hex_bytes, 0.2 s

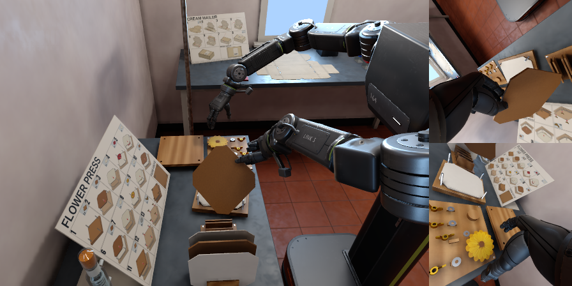R 21 629 956, 0 100 0, -74 0 -67, 81, tips 12 -11 103, 20 89 104, 5 90 105, -8 34 55, -18 33 50. L 68 511 582, -87 48 15, -45 -60 -66, 0, tips 12 -33 104, 20 -45 105, 4 -44 105, -8 -36 47, -18 -35 43. Base. Camera 736, 0 61 79, 100 0 0

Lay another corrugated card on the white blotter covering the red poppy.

7FD7FE8028008008000008008008008008008008008008008008008008008008007B864983E7D865DA49FFF800800800800800800800800800800800800800800800800800800
